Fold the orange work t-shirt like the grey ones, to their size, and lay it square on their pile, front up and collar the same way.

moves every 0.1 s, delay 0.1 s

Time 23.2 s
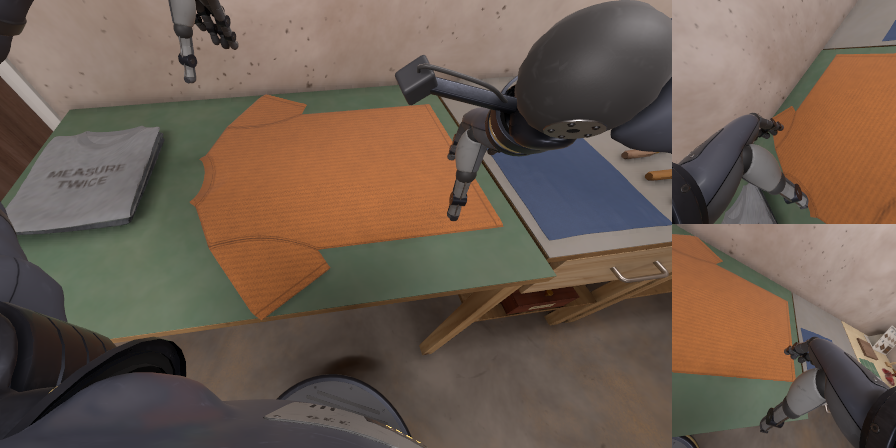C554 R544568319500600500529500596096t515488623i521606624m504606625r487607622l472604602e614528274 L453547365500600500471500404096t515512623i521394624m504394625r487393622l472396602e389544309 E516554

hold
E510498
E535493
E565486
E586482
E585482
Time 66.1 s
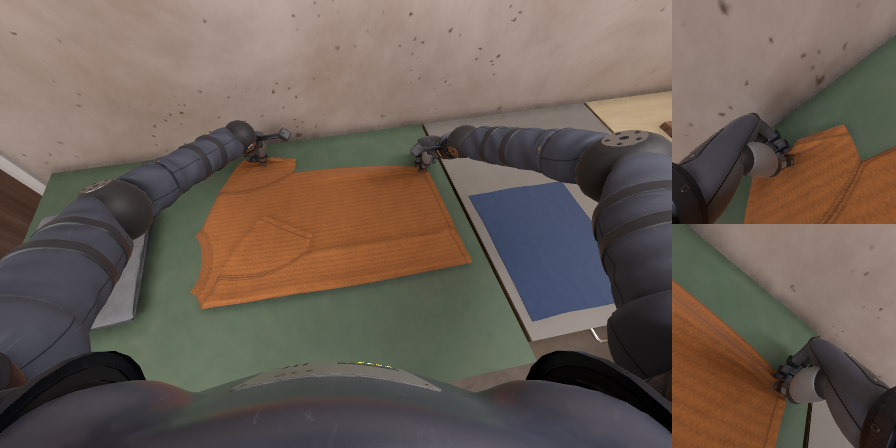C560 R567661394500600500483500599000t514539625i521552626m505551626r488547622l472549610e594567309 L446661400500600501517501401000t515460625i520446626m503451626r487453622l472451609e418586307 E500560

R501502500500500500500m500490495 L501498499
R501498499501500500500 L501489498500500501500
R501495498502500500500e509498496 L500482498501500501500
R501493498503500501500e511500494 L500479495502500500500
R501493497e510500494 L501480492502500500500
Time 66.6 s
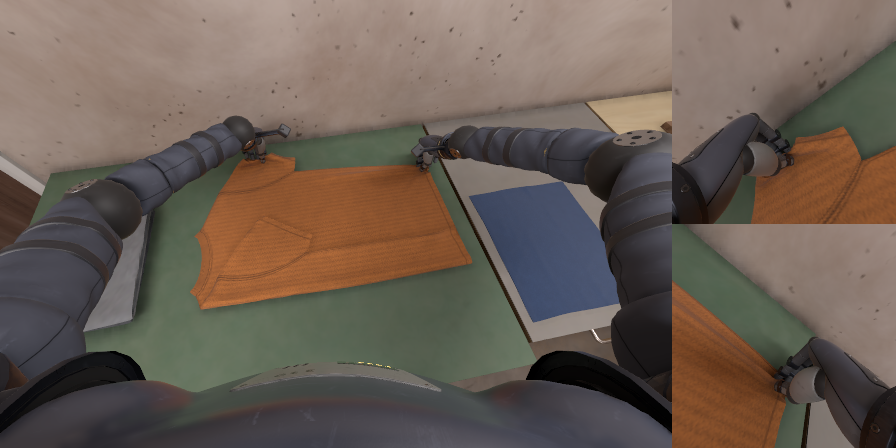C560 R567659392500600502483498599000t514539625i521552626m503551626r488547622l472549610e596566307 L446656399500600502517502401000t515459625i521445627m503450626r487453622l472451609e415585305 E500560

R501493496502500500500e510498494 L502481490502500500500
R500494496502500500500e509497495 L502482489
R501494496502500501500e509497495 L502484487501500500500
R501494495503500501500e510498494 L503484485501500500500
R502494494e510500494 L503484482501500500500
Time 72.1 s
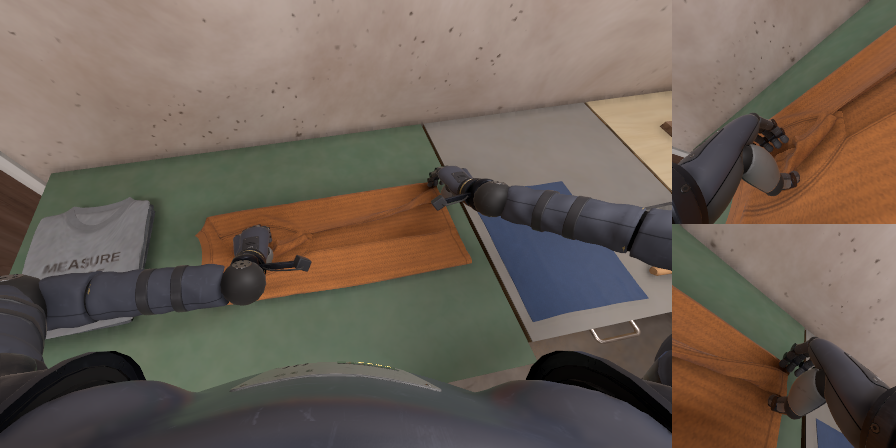C560 R572657364497598520483479596046t515516625i521577625m504577625r487576622l473579609e623574278 L459655320497599516520516403046t515484624i521423625m504423625r487423621l472421609e387596272 E500560

R500500497495500499500 L501500497496499499500i500500501
R501500497495500499500 L501499498497499500500
R501500497495500499500 L500499498497499500500
R500500496496500499500 L500499497496499499500
R500500496496500499500 L500500497496498499500
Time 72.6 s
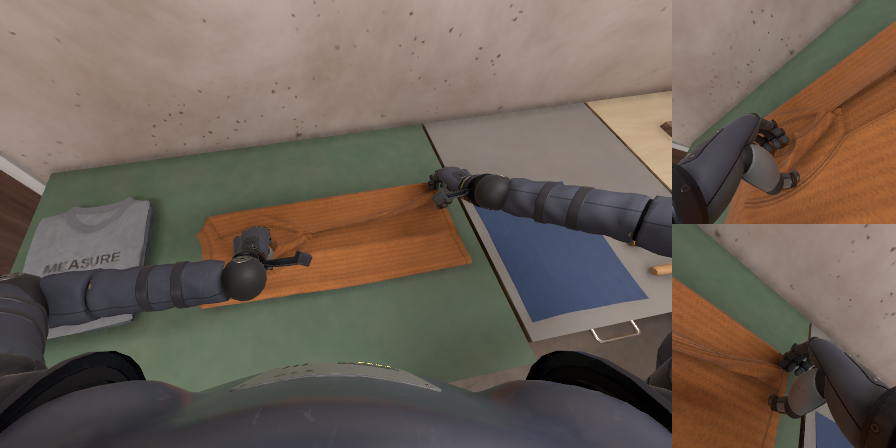C560 R572657362498599511483489598045t515517625i521577625m504577625r487577622l473579609e623570281 L459655318498600509523510403046t515484625i521423626m504423625r487422621l472421609e388596273 E500560

R501500497495500500500 L501500497497498499500
hold
hold
hold
R499500500499500499500 L499497503499499500500e500497505
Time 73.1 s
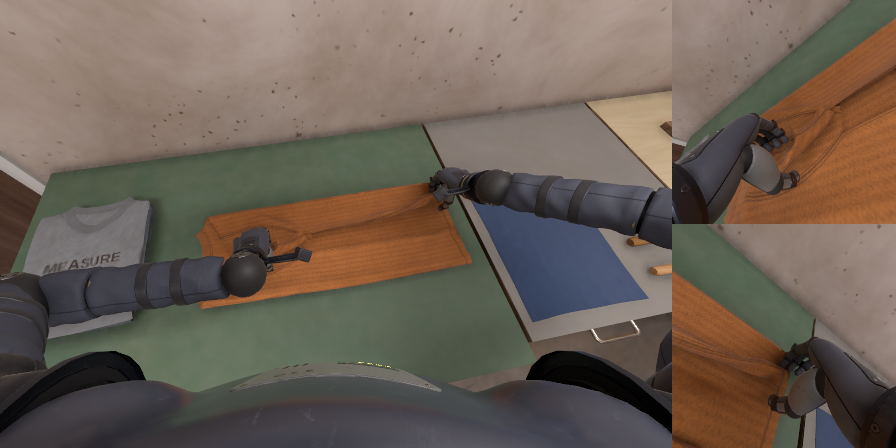C560 R573657361499600505483495598045t515517625i521577625m504577625r487577622l473579609e622568282 L460655317499600505525505403046t515484625i521423626m504423625r487422621l472421609e388596273 E500560

R499500500498500499500 L499495506497498499500e500496507
R499501502498500500500 L498494508496496499500e501496507
R499501502497500500500 L498494511496495499500
R499500502497500499500 L498496513495495498500
R499500502496500499500 L497498515495495498500
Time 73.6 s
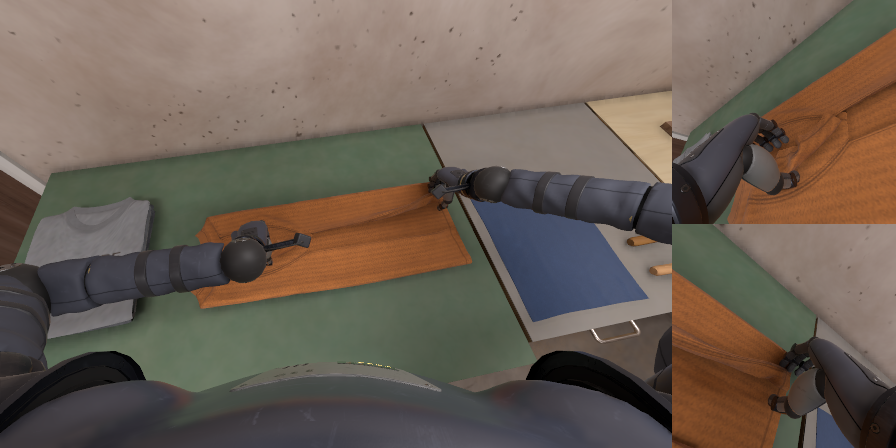C560 R572657361499600501483498599045t515517625i521577625m504577625r487577622l473579609e621567284 L459652320500600500530500405046t515484625i521423626m504423625r487422621l472421609e388594276 E500560

R498501502496500499500 L496501516496495499500
R498501503496500499500 L496503518496494499500
R499501502496500499500 L498505514496495498500
R499500502497500500500 L499507507497496499500
R499500501498500500500 L500510502
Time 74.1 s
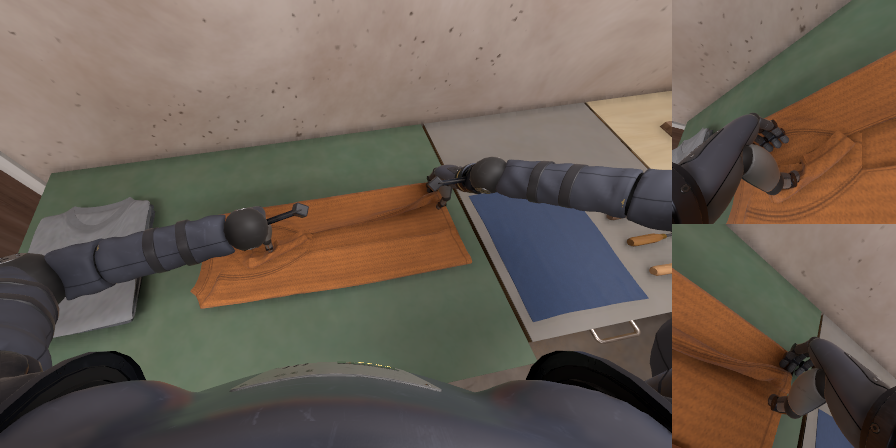C560 R572658362501600494483506598045t515517625i521577625m504577625r487577622l473579609e619565288 L458653328504600491540490409046t515484625i521423626m504423625r487422621l472421609e391594280 E500560

R499500500498500499500e496496506 L501512498
R500500497 L503508493
R501500494 L504502490500500499500
R502500491 L505500488
R502500491 L505500487
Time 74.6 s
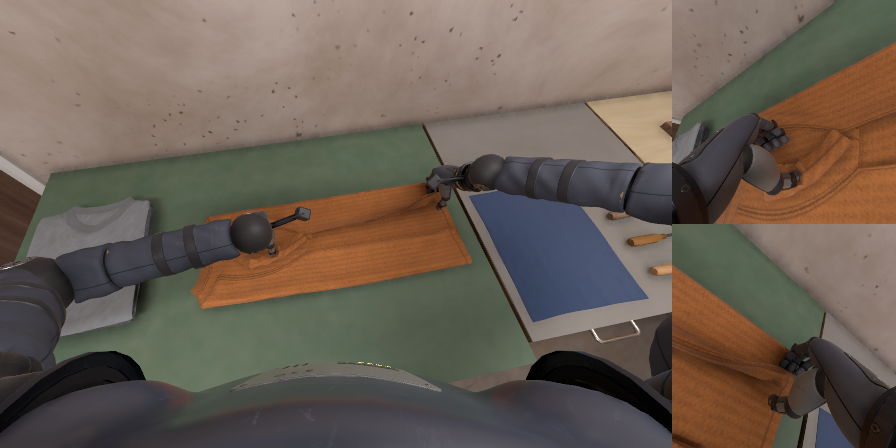C560 R572658361502600491483509598045t515517625i521577625m504577625r487577622l473579609e618563289 L459657326505599490541489410046t515484625i521423626m504423625r487422621l472421609e392596279 E500560

R502500491499500500500 L505500487e501501500
R501500492 L505500488
R501500492 L504500489499500500500
R502500492 L505500488
R501500491 L505500487
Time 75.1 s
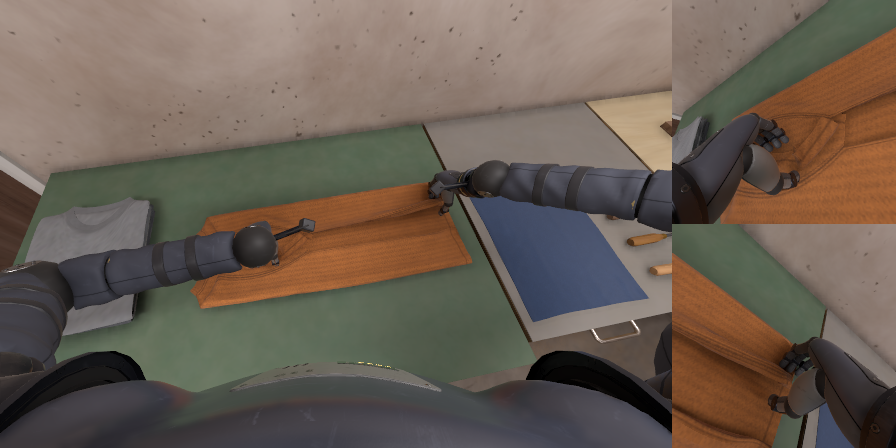C560 R572658356502600490483510598045t515517625i521577625m504577625r487577622l473579609e621563287 L461657320505599490541488410046t515484625i521423626m504423625r487422621l472421609e392597278 E500560

R501500491 L505500487
R501500492499500500500 L505500488
R502500492 L505500489
R502500492 L505500488499500499500
R501500492 L505500487
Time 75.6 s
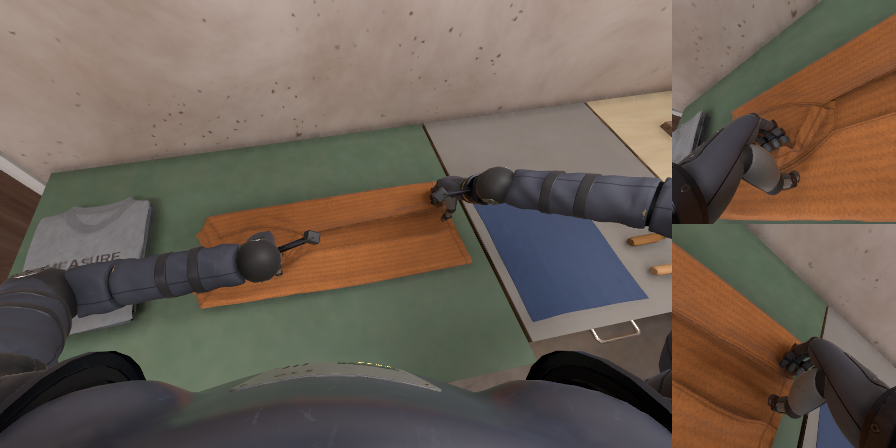C560 R573658352502599490483511598045t515517625i521577625m504577625r487577622l473579609e623563284 L464657313505599489541488410046t515484625i521423626m504423625r487422621l472421609e394600276 E500560

R501500491 L505500488
R502500491499500500500 L505500488
R502500492 L505500488
R501500492 L505501488499500500500
R501500491 L505500488e503502500
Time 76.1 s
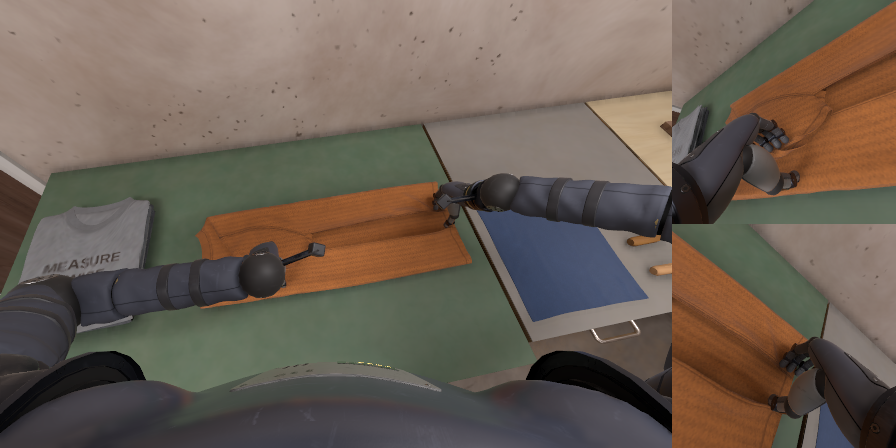C560 R574658347502599489483511598045t515517625i521577625m504577625r487577622l473579609e625563281 L467657306506599488541487410046t515484625i521423626m504423625r487422621l472421609e395602274 E500560

R502500491 L505500488e503502500
R502500492499500500500 L505500488e503504499
R501499491499499500500 L505499487499501500500
R502494489500496500500 L506493486499503500500
R502489488500493500500 L508486486500505500500
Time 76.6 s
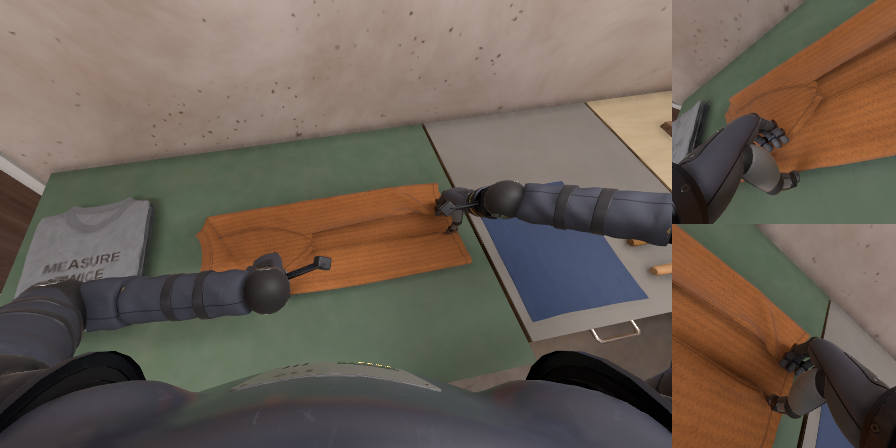C560 R575658342502599488483512598045t515517625i521577625m504577625r487577622l473579609e627562278 L470657300506599487541486410046t515484625i521423626m504423625r487422621l472421609e397604274 E500560

R502485488500492500500e508486490 L508483491500507500500
R501484488501491500500e508486489 L506482497500509500500
R501483490501491500500 L504481501500509500500
R501482491501492501500 L503480504500509500500
R502480493501492501500 L504479507500509500500
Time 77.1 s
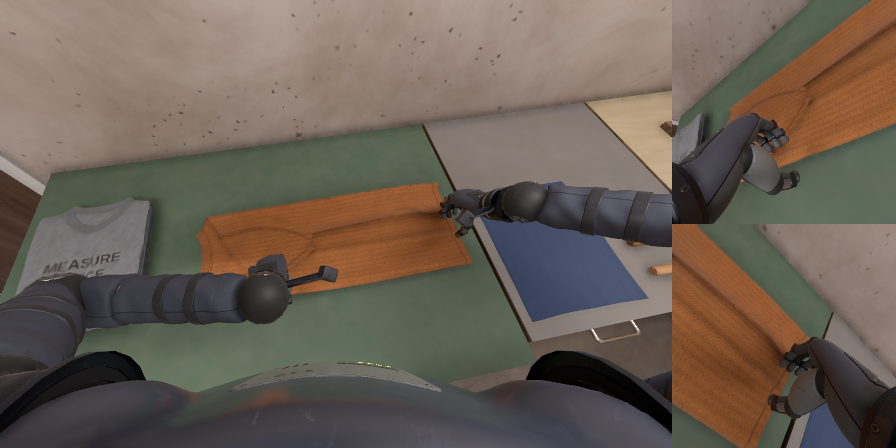C560 R576650336504599490468511594045t515517625i521577625m504577625r487577622l473579609e631557271 L473648296504599487528486405046t515484625i521423626m504423625r487422621l472421609e397603276 E500560

R502482493501492501500 L504480509500509500500
R500489496 L502488505
L500497502500502500500
R499499501500500500500
hold
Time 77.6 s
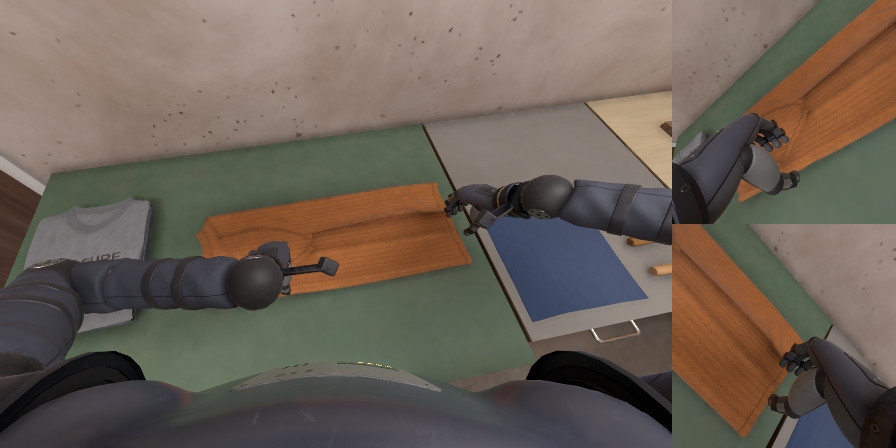C560 R576643333503600492459509591045t515517625i521577625m504577625r487577622l473579609e634553266 L474641299502599486516486402046t515484625i521423626m504423625r487422621l472421609e397600280 E500560

R500500500
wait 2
R501500499
hold
R500500500
hold
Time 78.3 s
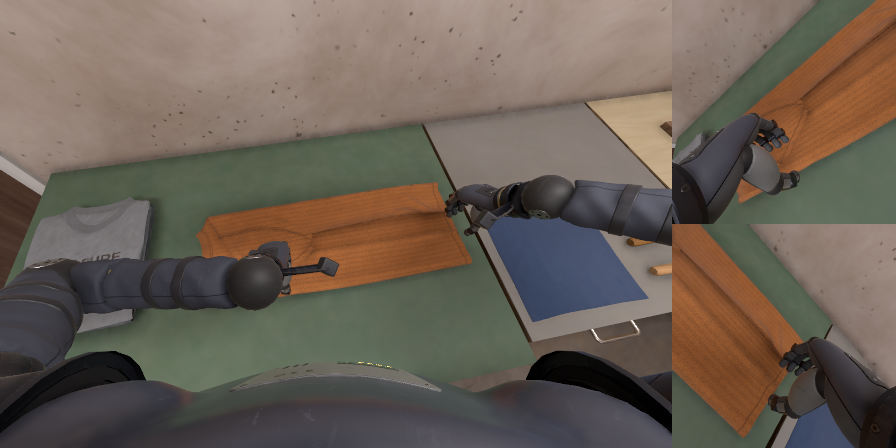C560 R576643333503600492459509591045t515517625i521577625m504577625r487577622l473579609e634553266 L474641299502599486516486402046t515484625i521423626m504423625r487422621l472421609e397600280 E500560

hold
R499500500
R499500501500499500500 B500500498
R498500501 L501499500 B500500496
R498500501 L503499501 B500500493
R497500502 L503500501500501500500 B500500491
R496500503500499500500 L503500501 B500500489
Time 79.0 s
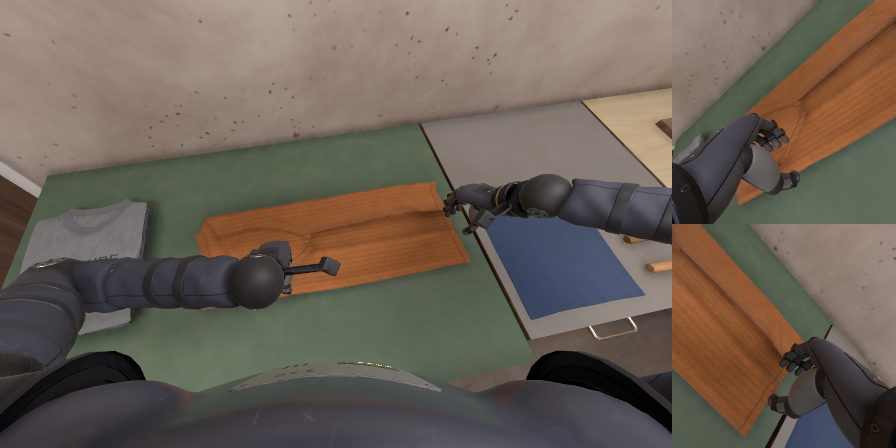C560 R576643334503600492458509590045t515517625i521577625m504577625r487577622l473579609e634553267 L475641299502599486516486402046t515484625i521423626m504423625r487422621l472421609e397600280 E500560

R494500504500498500500 L503500501500501500500 B500500487
R492499505500498500500 L503500501500501500500 B500500485
R490499506500498500500 L502500500500501500500e501498504 B500500484
R488500507500497500500 L502500500 B500500482
R487500508500496500500 L502500501500501500500 B500500481
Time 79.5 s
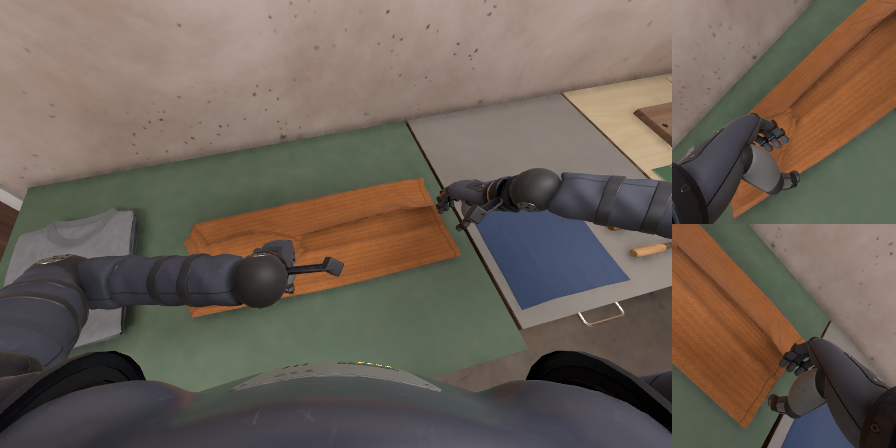C560 R571643337504600492455509589045t515517625i521577625m504577625r487577622l473579609e632553271 L476641299502599486514486402046t515484625i521423626m504423625r487422621l472421609e398600281 E500560

R486500508500496500500 B500500480
R484500508500497500500 L501500500 B500500479
R483500508500497500500e491500516 L501500500 B500500478
R483500508501496500500e490498517 L501500500 B500500477
R482500509501495500500e489500517 L501499501500501500500 B500500477
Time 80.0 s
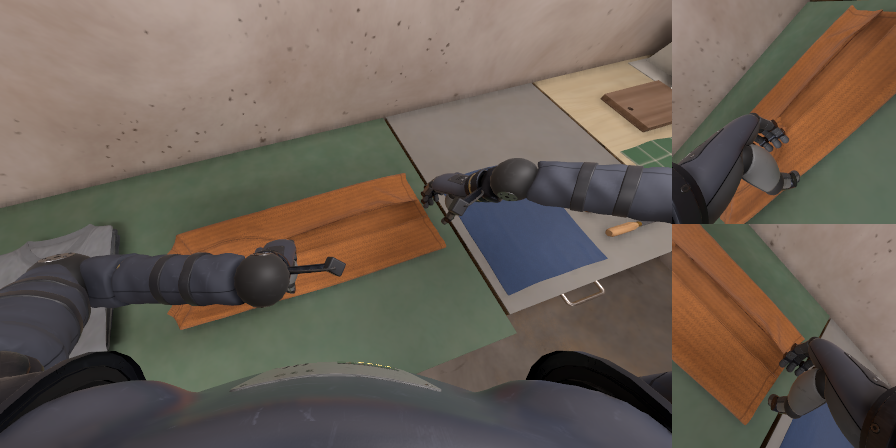C560 R563643341504600492449509585045t515517625i521577625m504577625r487577622l473579609e627554280 L477641299502599486513486402046t515484625i521423626m504423625r487422621l472421609e399600282 E500560

R481500509500495500500 B500500477
R480500508500496500500 L501500500 B500500477
R480499509500496500500 B500500476
R480499508500495500500 B500500477
R480500508500495500500 B500500478
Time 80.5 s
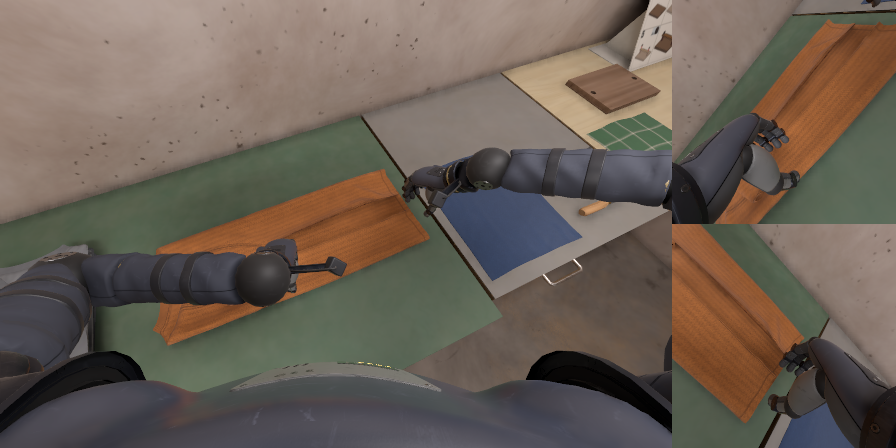C560 R552643346505600493441509580045t515517625i521577625m504577625r487577622l473579609e621554289 L478640300501599486512486402046t515484625i521423626m504423625r487422621l472421609e399600282 E500560

R480500507500496500500 L499500500 B500500479
R480500506500496500500 B500500479
R481500506500496500500 L499500499 B500500480
R482500506500496500500e487497513 L499500499500499500500 B500500482
R483499505500496500500 L498500499 B500500484
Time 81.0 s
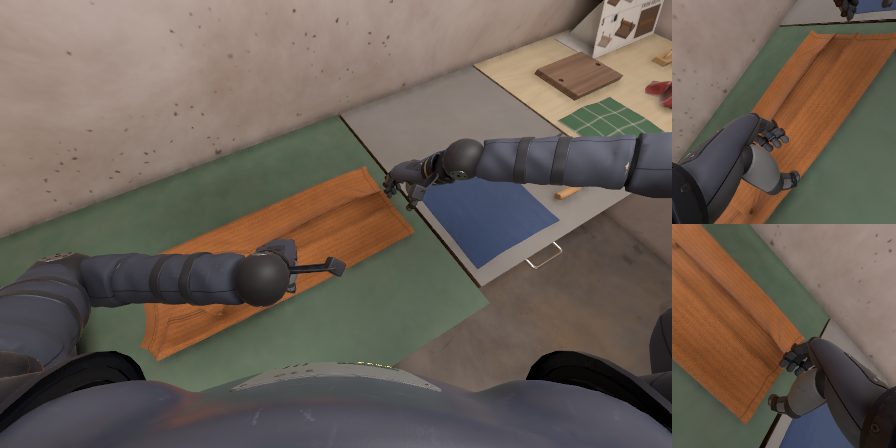C560 R541643350506600493435509575045t515517625i521577625m504577625r487577622l473579609e614555296 L477640299502599486512486402046t515484625i521423626m504423625r487422621l472421609e399600282 E500560

R483499504500496500500 L497499500 B500500485
R485500504500497500500 L497500500500499500500 B500500487
R486500503500497500500 L498500499 B500500489
R488500503501497500500 L498500499500499500500 B500500491
R490500502 L498500499 B500500493
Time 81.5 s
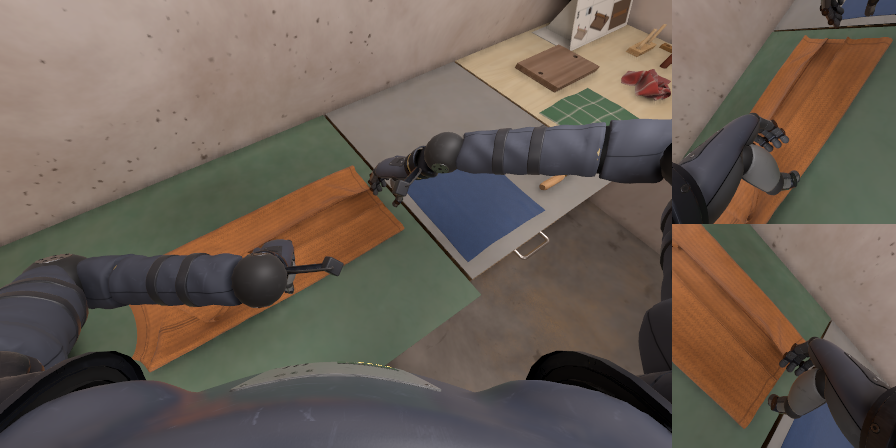C560 R533643353506600493430509571045t515517625i521577625m504577625r487577622l473579609e607555302 L476640299502599486514486402046t515484625i521423626m504423625r487422621l472421609e398600282 E500560

R492500501500499500500 L498500499500499500500 B500500495
R493500501500498500500 L497500499 B500500497
R495500501 L497500499500499500500
R496500501 L498500499
R497500501 L499500499
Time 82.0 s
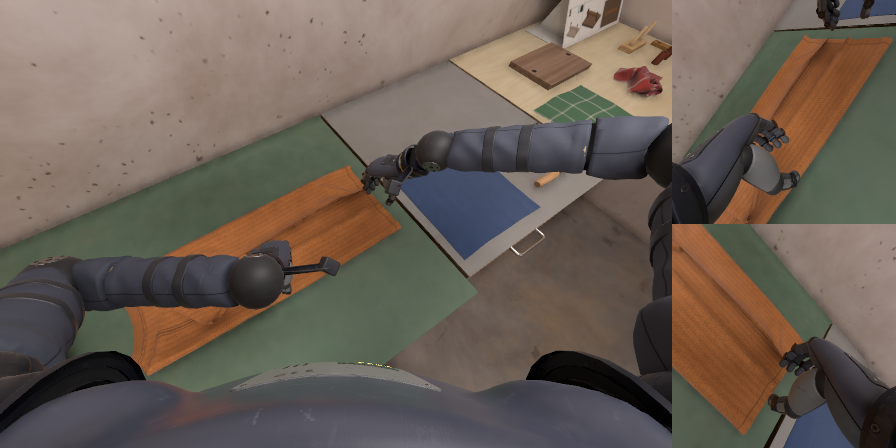C560 R529643353507600494428509569045t515517625i521577625m504577625r487577622l473579609e605555304 L475640299502599486516486402046t515484625i521423626m504423625r487422621l472421609e397600281 E500560

R498500501500499500500 L499500499
hold
hold
hold
R501500499500498500500t500497500i500503500m500503500r500503500l500503500 L500500506500502500500t500502500i500498500m500498501r500498500l500497500
R501500497500496500500 L500499512501504500500
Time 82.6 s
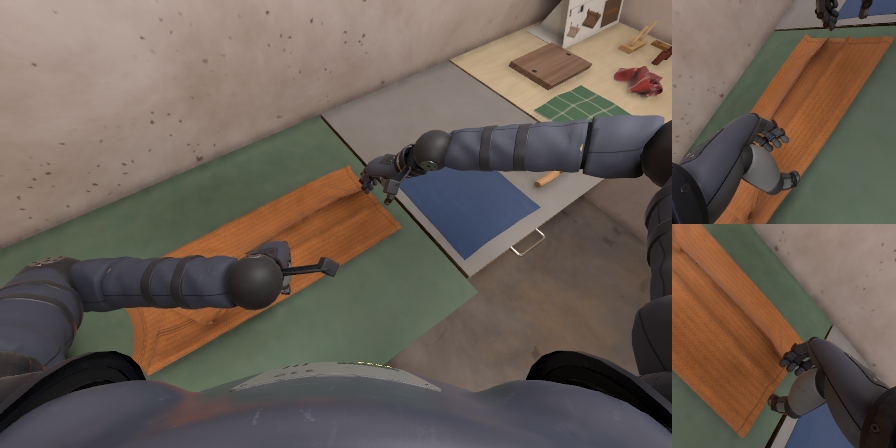C560 R528643354507600494427509568045t515517625i521577625m504577625r487577622l473579609e604555304 L474640299502599486516486402046t515484625i521423626m504423625r487422621l472421609e397600281 E500560

R502500497500494500500i500502500m500502500 L499499517501505500500m500498500
R502500496500492501500 L499500519501506500500
R503500496500491501500 L501500522501507500500
R503500495500491501500 L501500524501508500500
R503500495500490501500 L502499526501509499500
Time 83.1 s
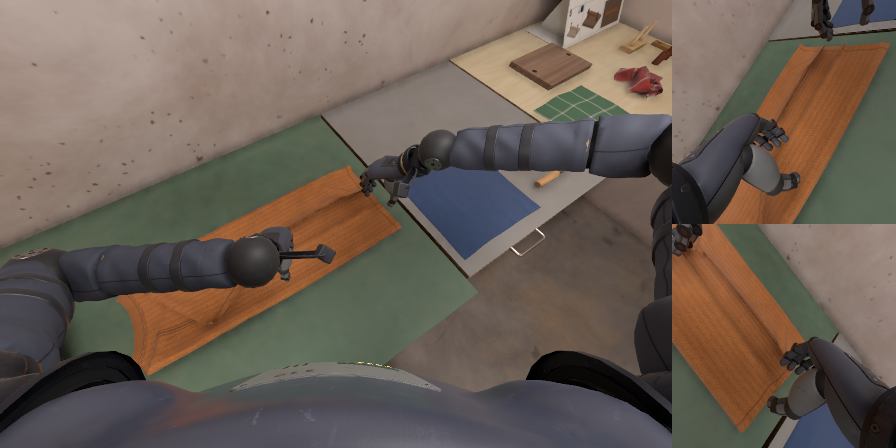C560 R529643352507600495419508558050t515514625i521579625m504580625r487580622l473582609e605554304 L474640308501599488506488401049t515485625i521421626m504421625r487421621l472418609e395595283 E500560

R503501494500489501500 L503499528501510499500e496487509
R503501494500489501500 L504499530502511500500e498487510
R503502494500488500500 L505500531502511500500e500490509
R503502494501487500500 L506500531502511499500e502491509
R503502494501486501500 L507500532502511499500
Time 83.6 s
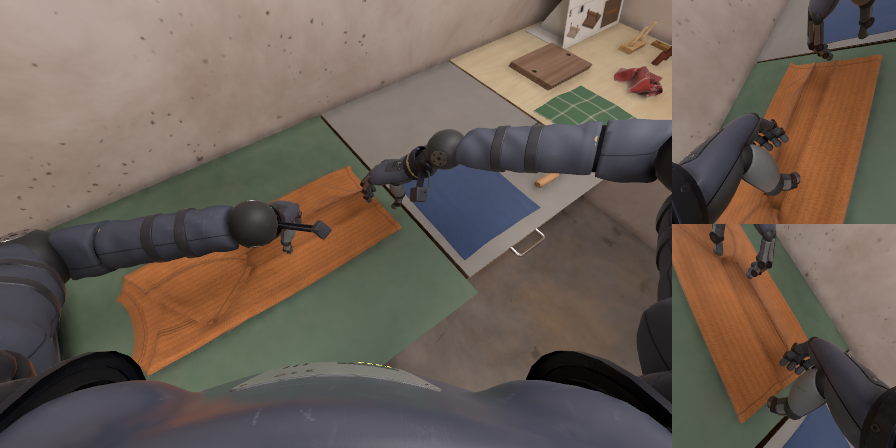C560 R531644349506600497409507540050t515514625i521579625m504580625r487580622l473582609e607556302 L476640324499599490486490402050t515485625i521421626m504421625r487421621l472418609e394589288 E500560

R503502494500486501500 L508499532502512499500
R503502495500486501500 L509499532502512499500
R503502496500486501500 L510500532502512500500
R503503495500486501500 L511500532502513500500
R503503495500485501500 L511500531502513499500
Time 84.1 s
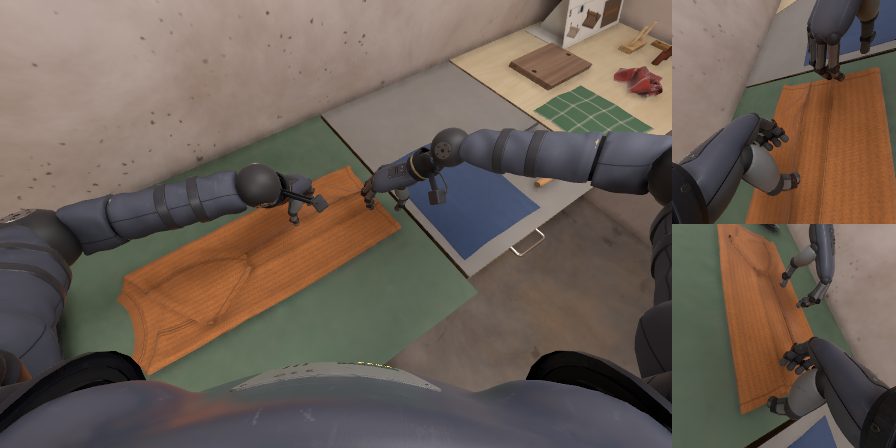C560 R532645346505600499401505515050t515514625i521579625m504580625r487580622l473582609e609561300 L481640342498600493464493407050t515485625i521421626m504421625r487421621l472418609e397586294 E500560

R502503496500485501500e496505502 L513500530502512499500e512492515
R502503497500486501500 L515501531502512499500
R502504497500486500500 L517503532502512499500
R502504498500487501500 L519505531501512499500
R502505498500488501500 L521506529501512499500
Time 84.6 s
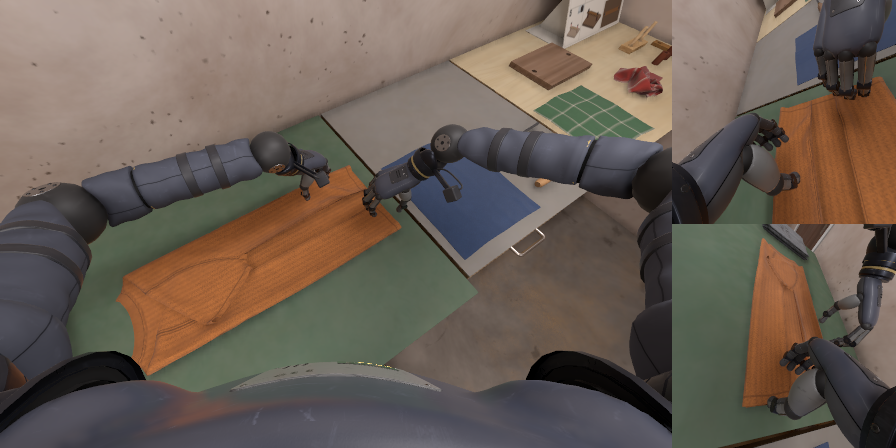C560 R534647344503600500401503487050t515514625i521579625m504580625r487580622l473582609e607565300 L489641359498600497443496418050t515485625i521421626m504421625r487421621l472418609e406582302 E500560

R501506498500488501500 L521507527502511499500
R501506498500489501500 L521508525502510499500
R501506498500490500500 L519508522502510499500
R501507498499490500500 L518508519501510499500
R500507499499490501500 L516509516501509499500
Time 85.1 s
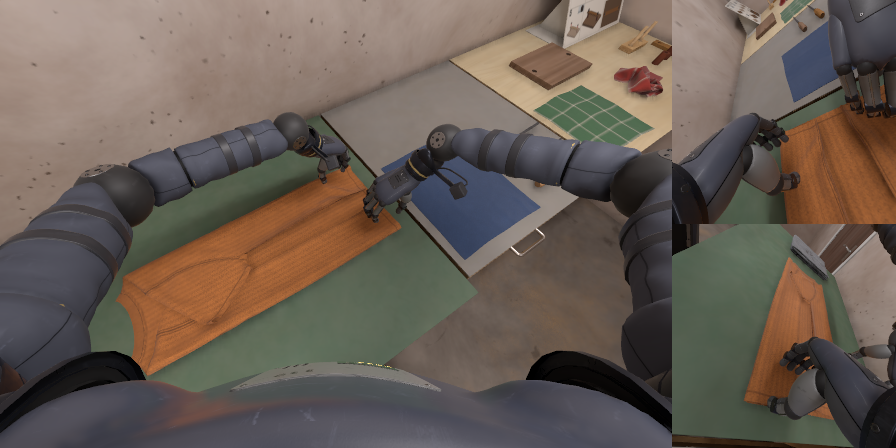C560 R534650343502600501406502466050t515514625i521579625m504580625r487580622l473582609e603568301 L501645374499600499427498432050t515485625i521421626m504421625r487421621l472418609e422582310 E500560

R501506499500491501500 L515510513501508499500
R500506499500492500500 L512511509501507499500
R500505499500493500500 L510512507501506500500
R500504500500494500500 L508512505501505500500
R500504500500496500500e495499503 L506511504501504500500
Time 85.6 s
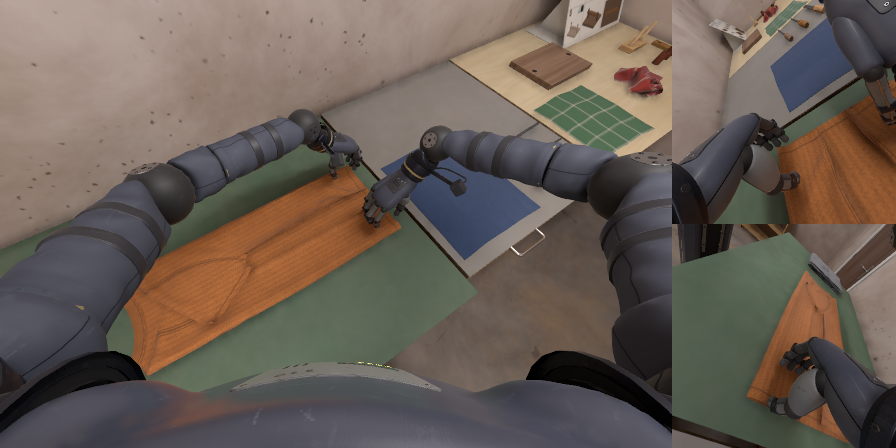C560 R535653342500600500413500451050t515514625i521579625m504580625r487580622l473582609e599572303 L509651381500600500417500444050t515485625i521421626m504421625r487421621l472418609e436584312 E500560

R501502500500498500500 L503507502
R500500500 L501502500500501500500
hold
hold
R501502500 L501502500
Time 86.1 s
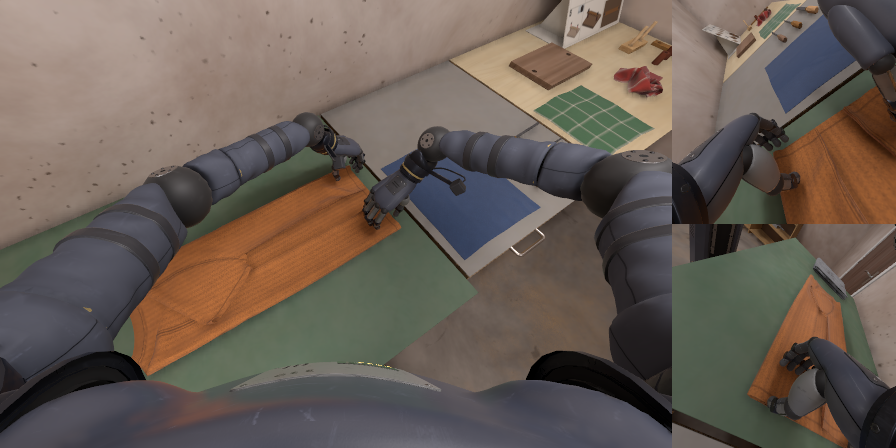C560 R535654343500600500415500447050t515514625i521579625m504580625r487580622l473582609e598572304 L510654382500600500415500447050t515485625i521421626m504421625r487421621l472418609e441585311 E500560

R501505501 L501505501
R501507502 L502507500
R501508503 L502509500
R502509503 L502509500
R502509502 L501509501
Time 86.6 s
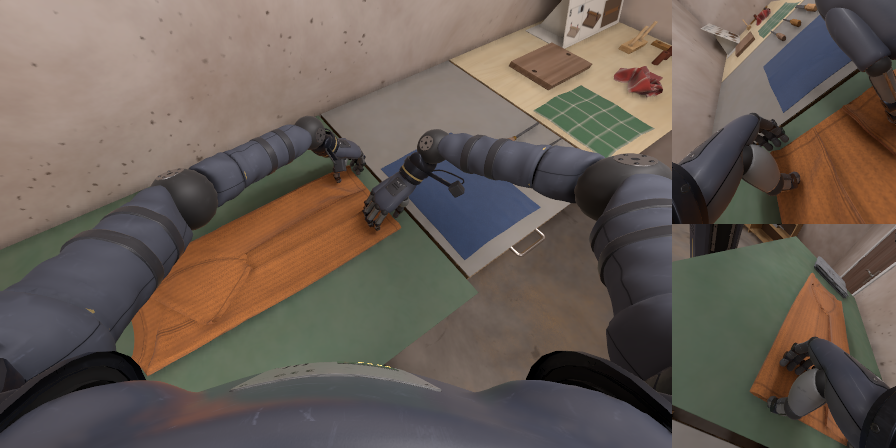C560 R535657343500600500415500447050t515514625i521579625m504580625r487580622l473582609e596574304 L511657382500600500415500447050t515485625i521421626m504421625r487421621l472418609e443586311 E500560

R501507502 L502507500
R501505502 L502506500
R501503501
hold
hold
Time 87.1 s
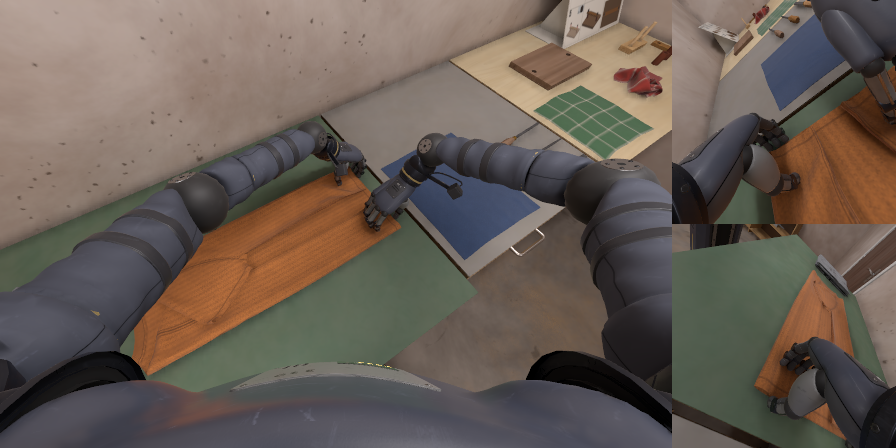C560 R536660344500600500415500447051t515514625i521580625m504580625r487580622l473582609e595576305 L512660382500600500415500447051t515486624i521421626m504421625r487421621l472418609e447587310 E500560

hold
R499502500t500506499i500495500m500495500r500495500l500495500 L499502499t500494500i500506500m500505500r500505500l500505500
R498503499 L498503499
R498503499t500505500i500495500r500494500l500495500 L497503499i500506500m500505500r500505500l500505500
R498503499t500503500i500495500m500496500r500494500l500495500 L497503499t501495500i500507500m500505500r500505500l500505500
R498503499t500503500m500496500r500494500l500495500 L497503499t501495500i500507500m500505500r500505500l500505500
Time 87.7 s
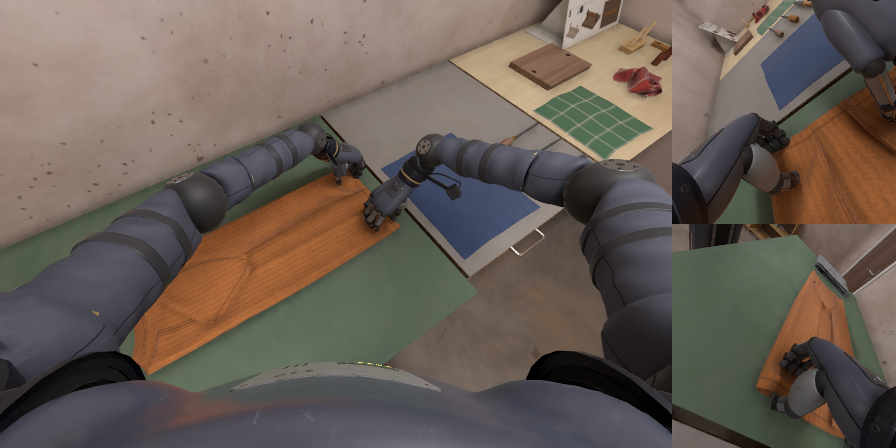C560 R535660344500600500415500447041t515519624i521576625m504576625r487575622l473577609e595576305 L511661382500600500415500447042t514483625i521427626m504426625r487425621l472423609e446588311 E500560

R498503499t500503500i500496500m500496500r500494500l500495500 L497503499t501495500i500507500m500505500r500505500l500505500
R499503499t500503500i500496500m500496500r500494500l500495500 L497503498t500495500i500507500m500505500r500505500l500505500
R498503499t500503500i500496500m500496500r500494500l500495500 L497503498t500495500i500507500m500505500r500505500l500505500
R498503499t500504500i500496500m500496500r500494500l500495500 L497503499t501495500i500508499m500505500r500505500l501505500
R498503499i500496500m500496500r500494500l500495500 L497503499t501494500i500508499m500505500r500505500l501505500
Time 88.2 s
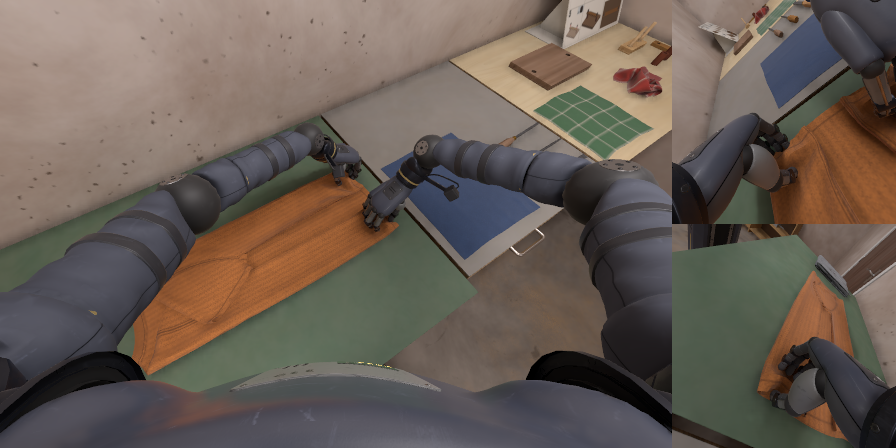C560 R534660343500600500415500447032t515523624i521570625m504570625r487565622l472569609e595576305 L510661381500600500415500447027t514477625i521437626m504433625r487433621l472431609e444588310 E500560

R499503499t500504500i500496500m500496500r500494500l500495500 L497503498t501494500i500507500m500505500r500505500l500505500
R499503499t499504500i500496500r500494500l500495500 L497503498t501494500i500505500m500505500r500505500l500505500
R498503499t499505500i500496500m500496500r500494499l500495500 L497503499t501494500i500506500m500505500r500505500l500505500
R498503499t500505500i500496500m500496501r500493499l500495500 L497503499t500494500i500507499m500505500r500505500l500505500
R499503499t500505500i500496500r500494500l500495500 L497503498t500493500i499508498m500506500r500505500l500505500
